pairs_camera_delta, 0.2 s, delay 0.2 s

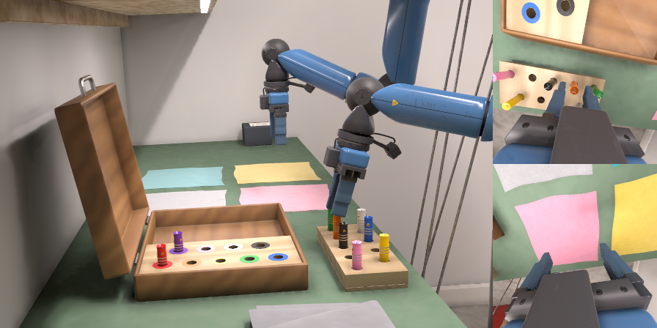R 86 -73 1616, 4 97 22, -8 -22 97, 94. L 179 85 1186, -22 96 19, -7 -21 97, 36. Base. Camera 449, -4 -97 -22

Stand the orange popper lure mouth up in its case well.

R: position x=+0 y=+0 z=+0 | L: position x=+2 y=+26 z=+6 rotation rx=+0.1 ry=+0.0 rz=+0.0 | base forward=+0 left=+0 turn_left=+0.0
